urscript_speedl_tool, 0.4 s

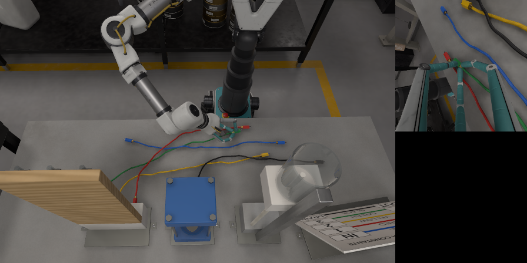R 153 946 541, 64 74 20, -71 67 -22, 9, tips 0 -17 200, 8 1 198, -7 1 198. Base. Camera 1738, 0 87 50, 100 0 0

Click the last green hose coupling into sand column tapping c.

speedl(in_tool([0.002, -0.021, -0.025, 0.00, 0.02, 0.01]), a=5)
rq_move(246)
set_thumb([0.000, 0.000, 0.000])
set_index([0.000, 0.000, 0.000])
set_middle([0.000, 0.000, 0.000])
set_base([0.000, 0.000, 0.000])
